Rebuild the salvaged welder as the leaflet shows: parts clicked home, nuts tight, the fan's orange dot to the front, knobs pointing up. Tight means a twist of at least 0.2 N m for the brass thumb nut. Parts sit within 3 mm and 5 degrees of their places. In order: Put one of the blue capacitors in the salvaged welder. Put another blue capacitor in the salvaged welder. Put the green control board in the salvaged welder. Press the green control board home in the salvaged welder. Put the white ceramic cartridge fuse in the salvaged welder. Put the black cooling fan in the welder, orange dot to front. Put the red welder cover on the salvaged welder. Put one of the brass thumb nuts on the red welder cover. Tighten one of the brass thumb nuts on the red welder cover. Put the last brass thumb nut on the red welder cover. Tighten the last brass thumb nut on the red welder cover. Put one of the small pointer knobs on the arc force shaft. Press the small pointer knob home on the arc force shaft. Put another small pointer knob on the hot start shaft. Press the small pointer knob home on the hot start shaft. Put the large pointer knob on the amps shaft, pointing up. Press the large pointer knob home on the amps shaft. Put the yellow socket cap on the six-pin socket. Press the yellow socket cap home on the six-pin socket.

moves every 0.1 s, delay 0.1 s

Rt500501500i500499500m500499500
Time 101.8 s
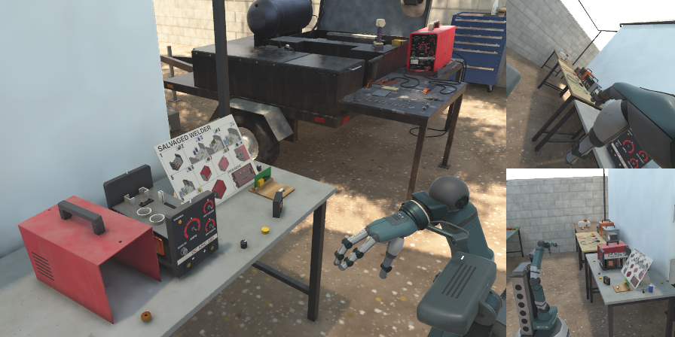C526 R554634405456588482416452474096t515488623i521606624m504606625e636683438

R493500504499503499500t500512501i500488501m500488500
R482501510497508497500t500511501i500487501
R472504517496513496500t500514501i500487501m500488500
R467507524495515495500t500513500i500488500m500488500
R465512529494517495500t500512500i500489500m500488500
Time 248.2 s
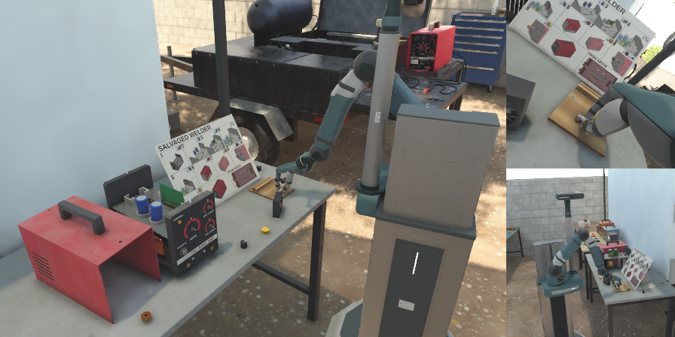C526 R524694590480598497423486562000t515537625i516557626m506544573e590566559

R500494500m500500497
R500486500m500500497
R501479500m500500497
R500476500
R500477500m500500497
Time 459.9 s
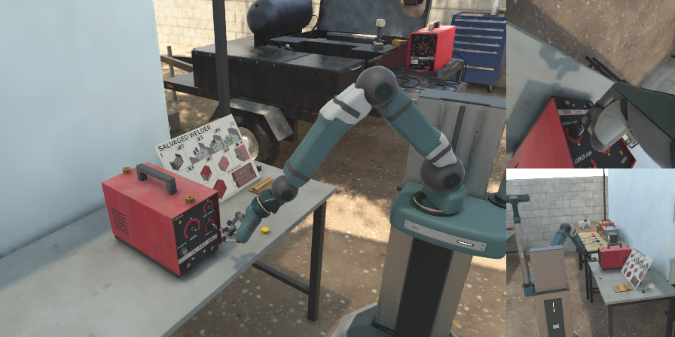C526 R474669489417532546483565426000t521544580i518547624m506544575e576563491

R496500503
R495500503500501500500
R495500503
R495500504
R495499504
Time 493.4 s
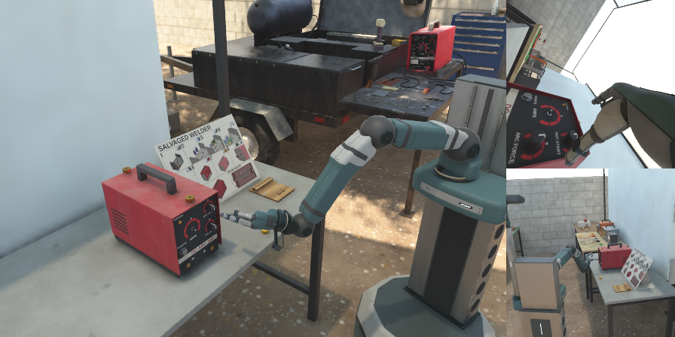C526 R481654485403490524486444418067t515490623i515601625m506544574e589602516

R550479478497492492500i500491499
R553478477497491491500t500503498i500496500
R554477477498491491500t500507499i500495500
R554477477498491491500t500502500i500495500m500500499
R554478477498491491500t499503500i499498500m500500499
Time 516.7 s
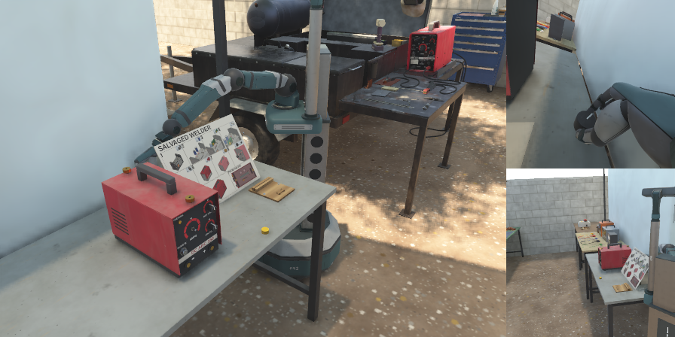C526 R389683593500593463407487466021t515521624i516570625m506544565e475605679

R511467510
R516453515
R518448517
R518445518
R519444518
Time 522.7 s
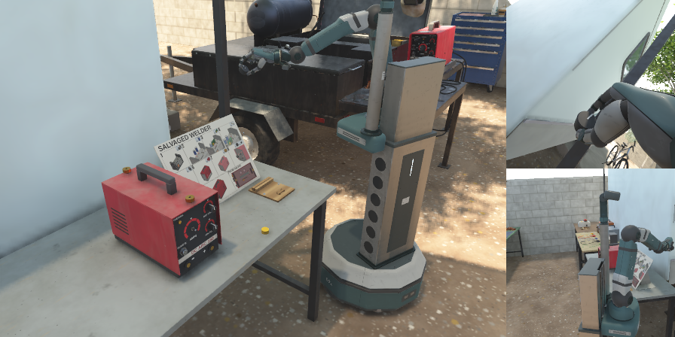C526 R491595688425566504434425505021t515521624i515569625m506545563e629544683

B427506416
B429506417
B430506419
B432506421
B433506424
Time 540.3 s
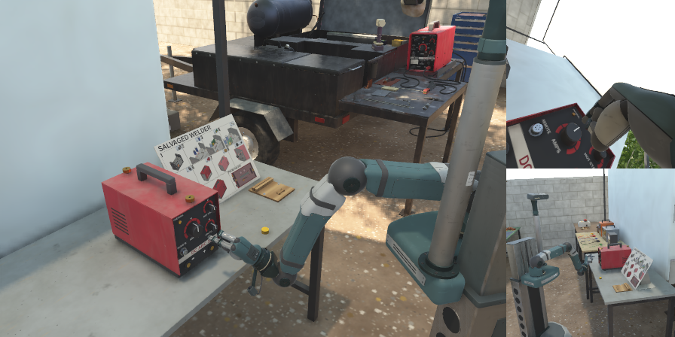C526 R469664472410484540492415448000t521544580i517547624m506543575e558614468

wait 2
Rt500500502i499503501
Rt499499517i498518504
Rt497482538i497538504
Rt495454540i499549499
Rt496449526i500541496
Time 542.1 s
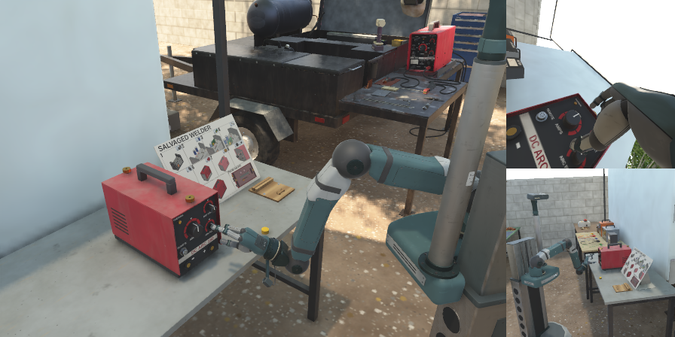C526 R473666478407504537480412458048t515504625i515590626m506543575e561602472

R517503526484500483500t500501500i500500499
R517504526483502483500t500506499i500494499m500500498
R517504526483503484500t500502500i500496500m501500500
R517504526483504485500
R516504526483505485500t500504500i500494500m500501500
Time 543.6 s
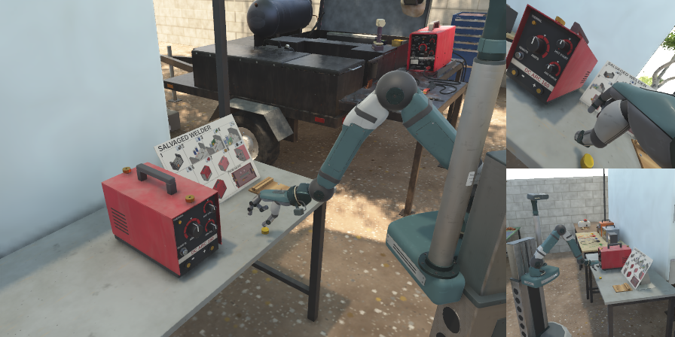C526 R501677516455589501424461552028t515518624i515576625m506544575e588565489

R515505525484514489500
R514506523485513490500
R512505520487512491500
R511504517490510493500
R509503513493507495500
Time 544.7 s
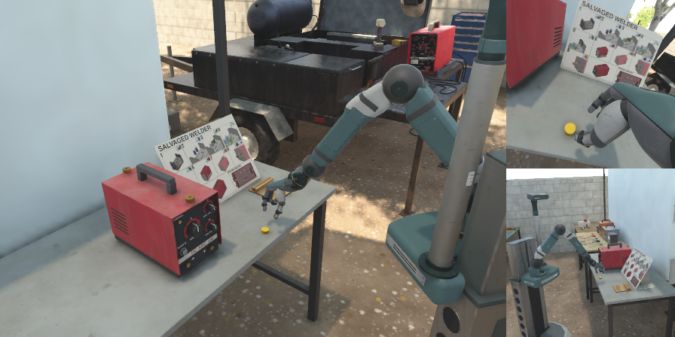C526 R511681530473594479440501580028t515518624i515576625m506544575e593563494

R496517497501499500500
R494521496501498500500
R494519495
R495519495500499501500
R495518496500499501500
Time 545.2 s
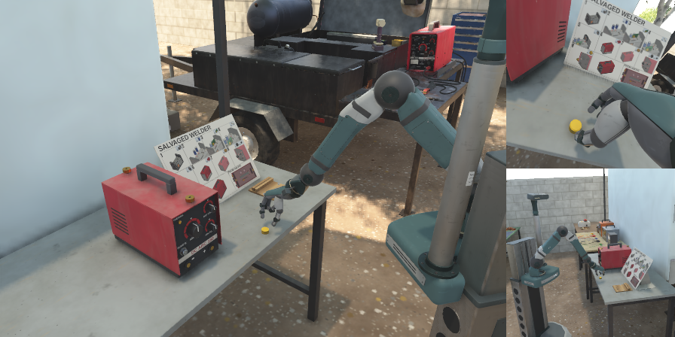C526 R509689529474594479439501579028t515518624i515576625m506544575e588568496

R496515497
R497511497500499500500
R498508498
R499505499
hold
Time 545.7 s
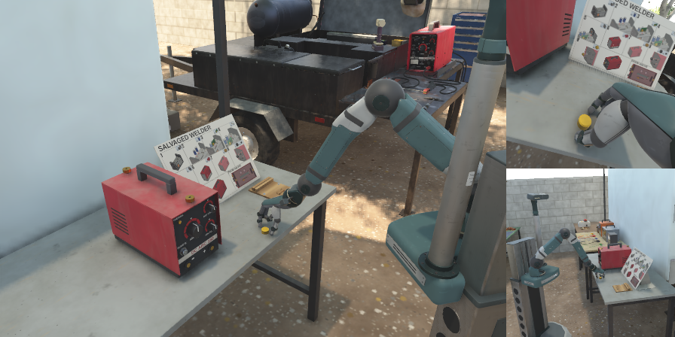C526 R507696527474594478437500578028t515518624i515576625m506544575e584573497

hold
Rt500505500i500495500
hold
Rt500505500i500495500
Rt500504500i500495500
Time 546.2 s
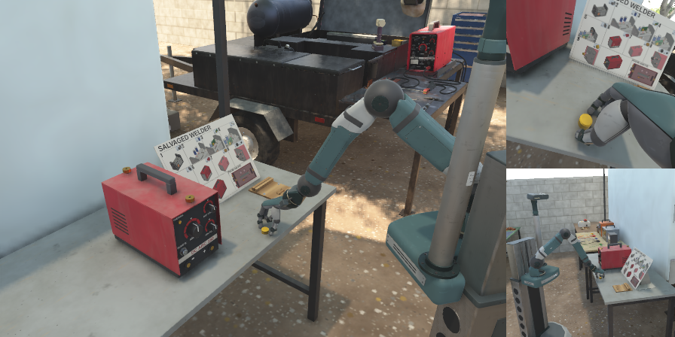C526 R507696527474594478437500578022t516521624i515572625m506544575e583573497

Rt500504500i500495500
Rt500504500i500495500
Rt499504500i500494500
Rt499505500i500494500
Rt499505500i500494500
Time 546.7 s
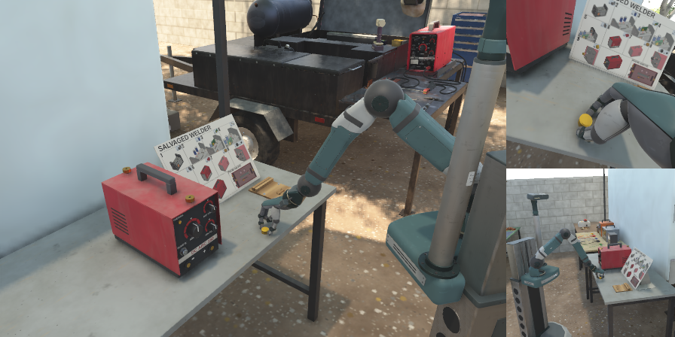C526 R507696527474594478437500578015t516525625i515567626m506544575e583573497

Rt500502500i500498500
Rt500507498i501493498m500500499
R500501500t501514496i502486495m500500497
R500500500t501519494i503481493
R500496500t501519494m500500497
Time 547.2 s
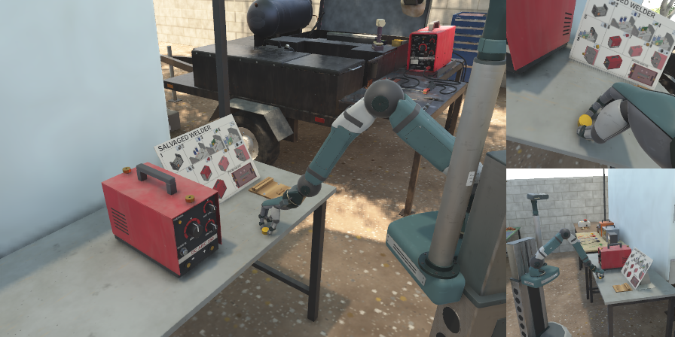C526 R507696527474594478437500578011t516527624i516562625m506544573e583573497

R500490500t501514496i502488496m500500497
R500482500t501509498i501492498m500500497
R500477500m500500497
R500476500m500500497
R500479500m500500497
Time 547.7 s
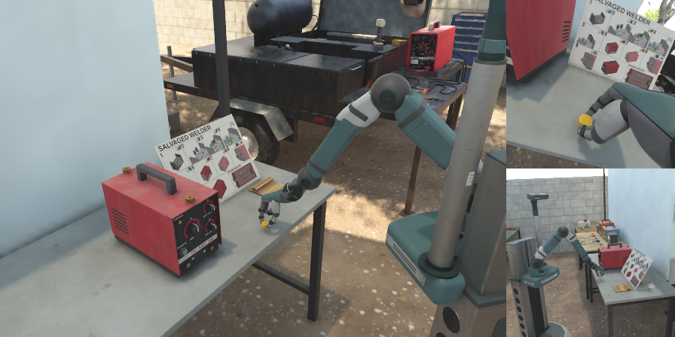C526 R507688527474594478437500578011t515528624i516563626m506544568e587569495

R500487500
R500495500m500500497
hold
hold
R501498491505495502500m500501498
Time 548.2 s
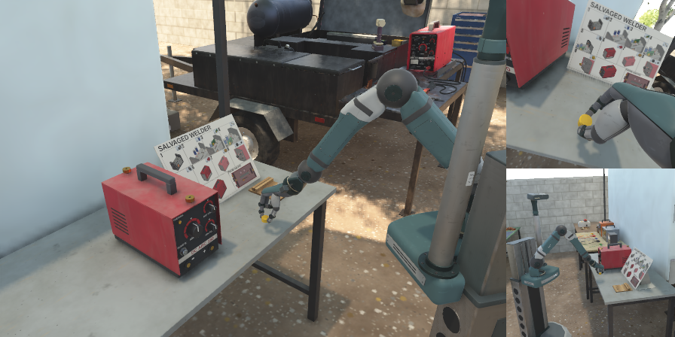C526 R507684527474594478437500578011t515528624i516563626m507544565e590566494

R503496481510489505500
R505494473514486507500
R505492470516484508500
R505492468517484508500i501490497
R505493467518484509500t501512497i501488496
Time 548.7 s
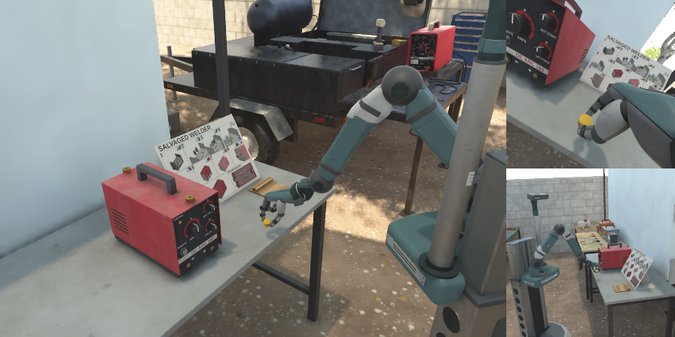C526 R509681516467594493423477560012t515528624i516563626m507545563e591563489

R504493466518484509500t502513497i502486496
R504494467518485509500t502515496i503485495
R501494468518486509500t502517495i503483494
R497495469517487510500t502519494i503482493
R490496470517488510500
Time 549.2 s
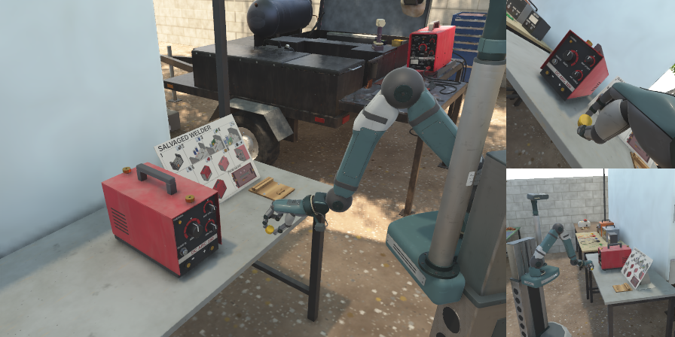C526 R510677502453588511417452528011t516528624i516562625m507545563e589562483

R485498471517488510500
R477499473516489510500i503482494
R470500474516490510500t501517496i502484495
R463501474516491511500t502515496i502485495
R458502473516491511500t501513497i501487496
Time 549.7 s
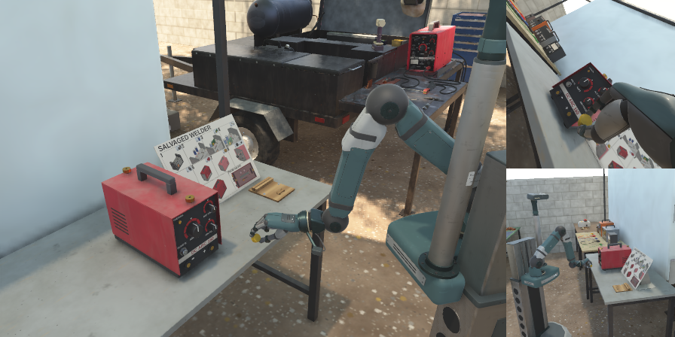C526 R498675487433570525427433490011t516528624i516563625m507545563e579571478

R455503473517492512500t501515496i502485495
R454502473517493513500t502517495i503483494
R454502474516495513500t502519494i503481493
R454502474515496513500
R457502477513497513500i503482494
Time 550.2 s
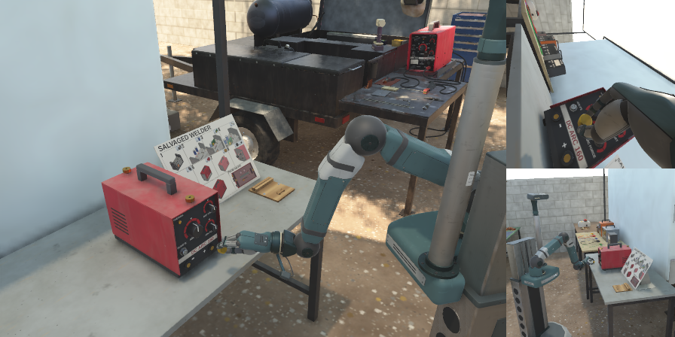C526 R473676474417543534445426461011t516528624i515562625m507545563e567588471

R462502481511498512500
R470502487507499510500
R477501494503500508500
R483500500499500506500
R487500503497500505500t501512497i502486496
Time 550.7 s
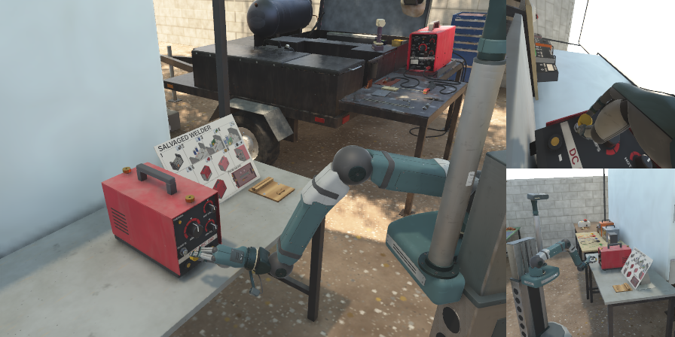C526 R457676468410523537459424449011t516529624i515563625m507545563e560605466

R493500503t500508498i501491497
R498500501499500501500
hold
Ri501491498
hold
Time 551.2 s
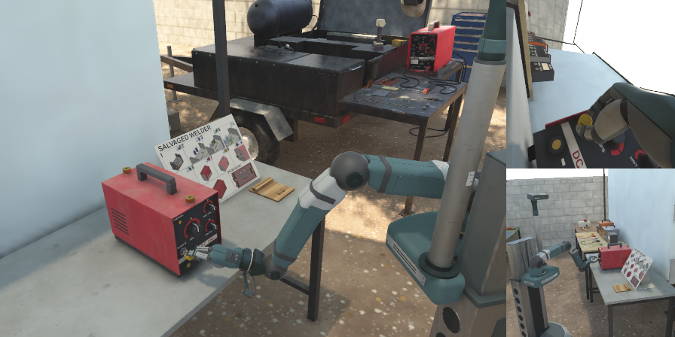C526 R454676468409520536463421451012t516528624i515563625m507545563e559610467

R500499500503501497500
R499499500506502495500
R499499500507502494500
R499500500507502494500
R499499500507501494500
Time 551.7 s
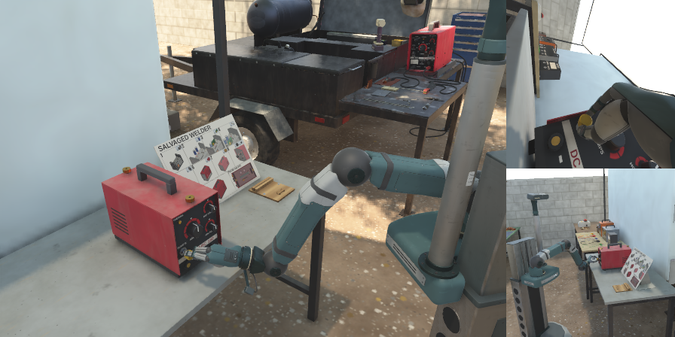C526 R453676469411523539458427447012t515528624i515563626m507545563e559607467

R500500500507501493500
R499500500507501493500
R499500500507501494500
R499499500508501494500
R499499500508501494500
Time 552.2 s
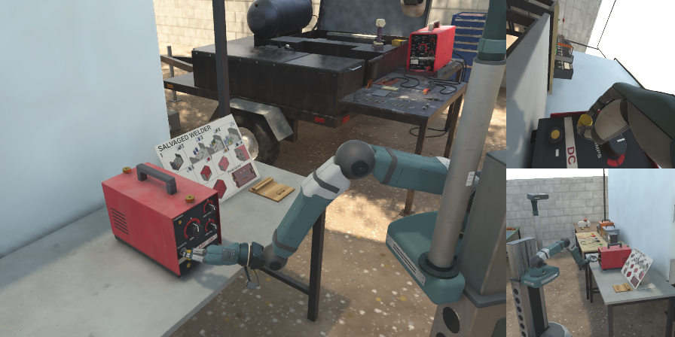C526 R453676469415527545448441438012t515528624i515563626m507545563e561602466

R499500500507500494500
R499499500506500494500
R498499501504500496500
R497500502
R496500503
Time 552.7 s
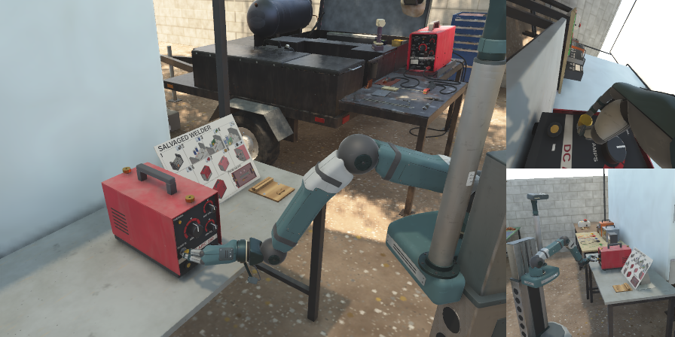C526 R452676469418530549443453433012t515528624i515563626m507545563e562598466

R496500504500501500500
R497500504
R496500503
R496500504t501509498i502489497
R496500504t501508498i502490497
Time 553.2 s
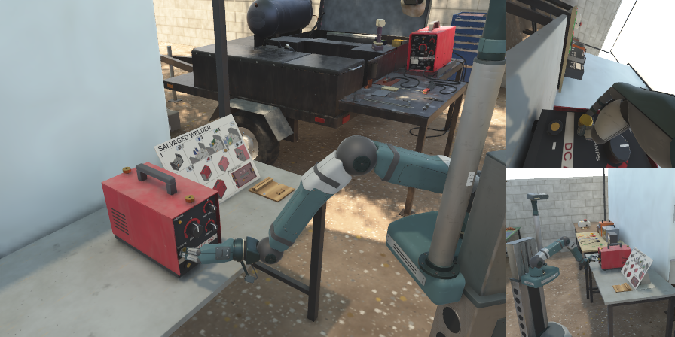C526 R450676471418530550442453433012t515528624i515563626m507545563e562599467

R496500504t501509498i502489497
R495500504500501500500t501511497i501488496
Rt501514497i501487496
R501500500500500500500t501516496i502485495
hold
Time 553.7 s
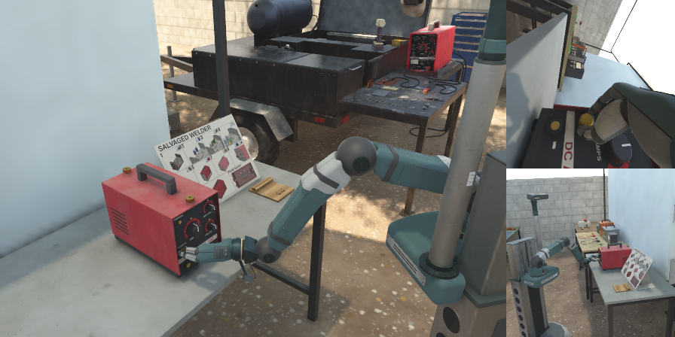C526 R449676471419530550442453433011t515528624i515562625m507545563e561600467

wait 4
Rt501508498i501492498
Rt500499500i500499500
Rt500498500i500502500
R500500501t500496500i500504500
Rt500492500i500509500m500500502
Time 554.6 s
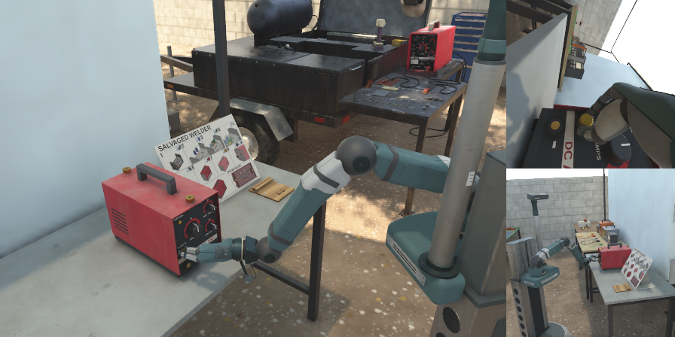C526 R449676471419530550442453433014t515526624i515565626m507545563e562599467

Rt500494500i500509500m500497504
Rt500497500i500506500m500498507
Ri500505500m500498508
Rm500500506
Ri500505500m500501504
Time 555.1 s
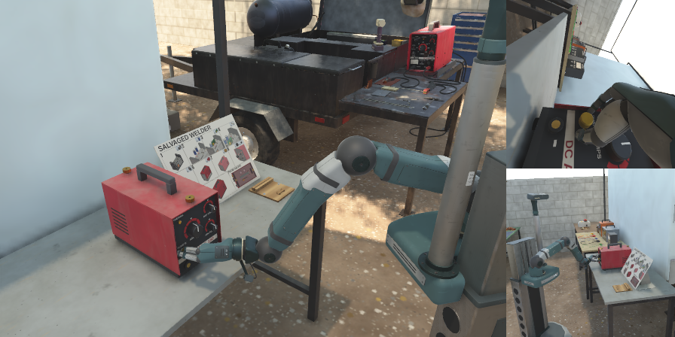C526 R449676472419530550442453433021t515520624i515571625m507542571e562599467

Rm500501502
Ri500506500m500501502
hold
R500500499i499506501
R501500498i499506501
R503499496i499507501
R505499495502499499500
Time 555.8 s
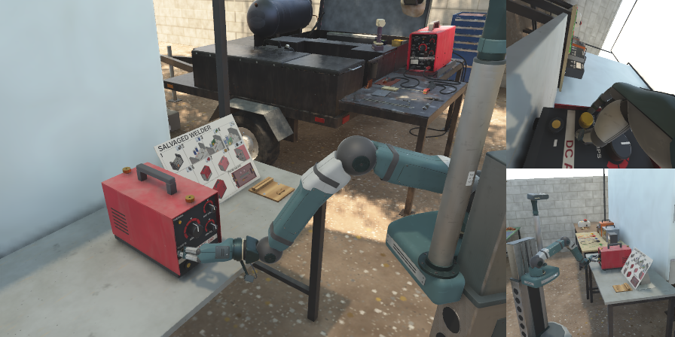C526 R450676472419530550442453433023t515520624i515572625m507544574e562599467

R506499493505499497500
R506500494508499495500i500505501
R505500495510499493500i500502501
R504499496512499492500i501496500
R503499497512498492500
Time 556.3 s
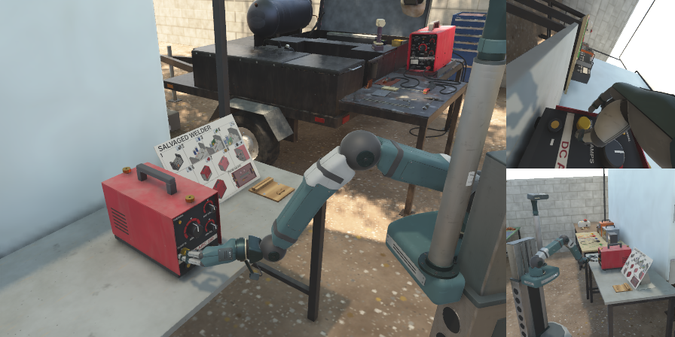C526 R453676469420530552440467427026t515520624i515578626m507544574e563595466

R503499498512498492500i500496499
R502500499511498493500
R502500499510498494500
R502500499510498493500
R502499499511498493500
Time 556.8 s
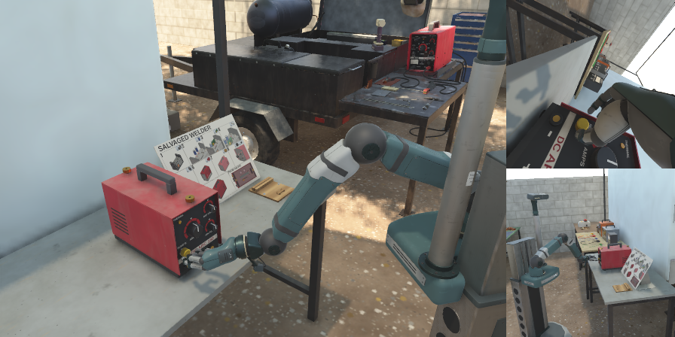C526 R454676468422529556440491421023t515520624i515573625m507544574e565590465

R502499499511497493500
R502500499511497493500
R501500499510497492500
R502500499510496493500
R502499498511496493500
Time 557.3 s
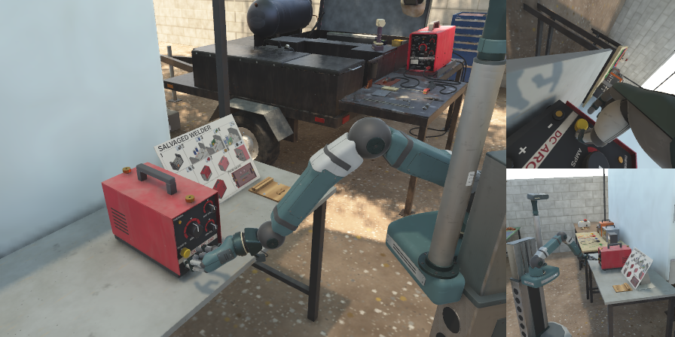C526 R455676468423528557445515418023t515520624i515573625m507544574e567587464

R502500499511496493500
R502499499511495493500
R502499499511495493500
R502499499510495492500
R502500499510495492500
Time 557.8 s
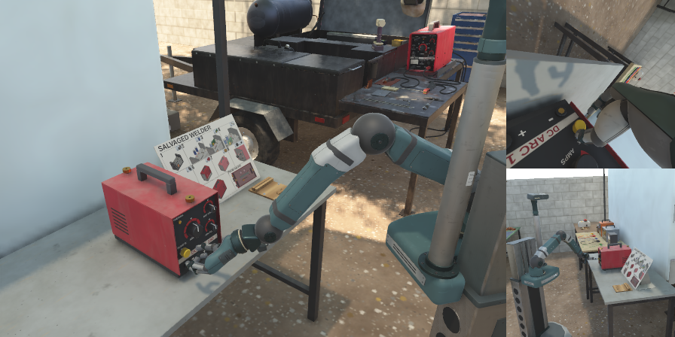C526 R456676467421526555455538419023t515520624i515573625m507544574e569584464

R502500499510494493500
R502499499510494493500
R502499500510494493500
R502499500510493493500
R502500500510493492500
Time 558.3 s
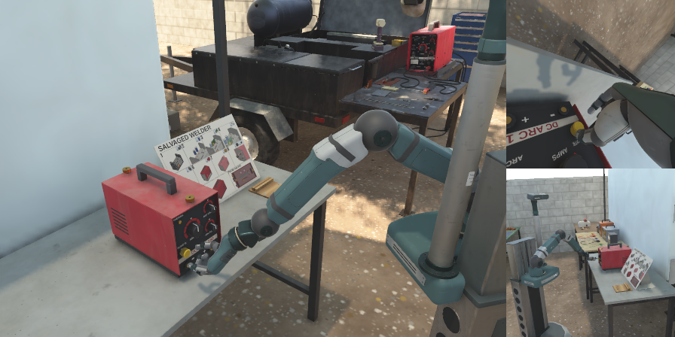C526 R457676466419527552471558424023t515520624i515573625m507544574e570582463

R502499500508494493500
R502499500506495495500
R501500500504497497500
hold
hold
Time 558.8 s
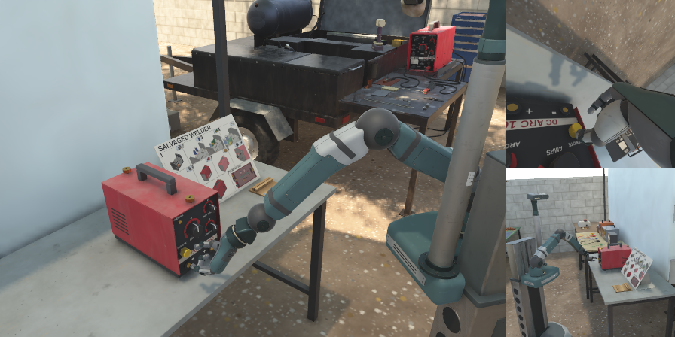C526 R457676466417528548483569430023t515520624i515573625m507544574e571581463

R501499500500500500500
hold
Rt504502500i500504500m500500501
Rt529516498i500519499m499502517
Rt548537485i504543492m497527544
Rt547556468i508557479m497579544
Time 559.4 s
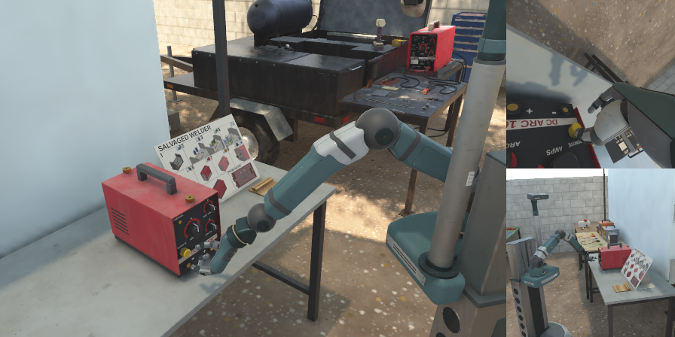C526 R457675466417528548483569430023t523524625i515579625m506543578e571581463

Rt521563456i510546477m499599515
Rt492552462i508526481m501583483
Rt485531476i505512489
Rt493510491i501502499m500512490
Rt497494504i494478518m499482512
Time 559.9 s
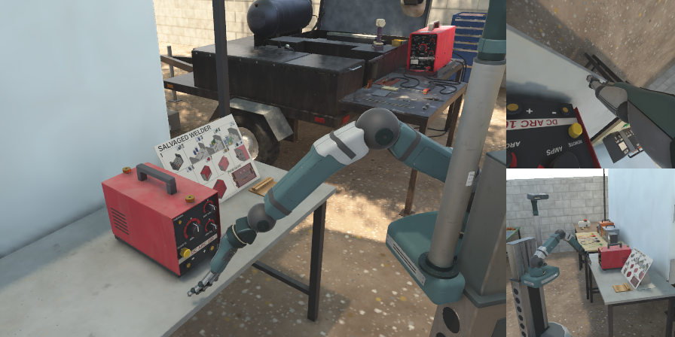C526 R457675466417528548483569430030t561600576i526640600m504650606e571581463

Rt494479513i491445529m499433520
Rt483465513i492419522m501401490
Rt472456503i497430507m503418460
Rt472462496i501457497m501458452
Rt480475495i501485497
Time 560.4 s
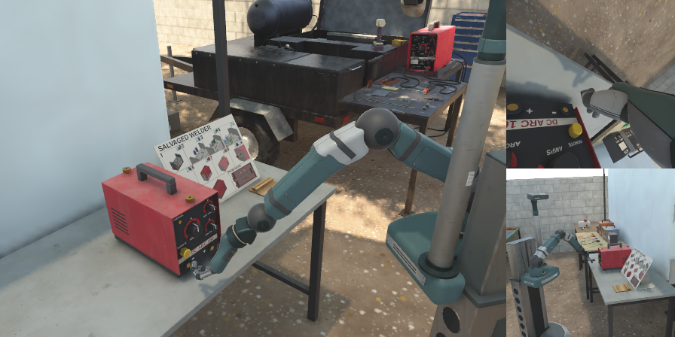C526 R457675466417528548483569430000t547578588i516577629m505566614e571581463

Rt491489496i500495499m501498490
Rt496497497i500495499
R499500501t498498499i500498500
R496500502t498498499i500499500
R495501503t499499499
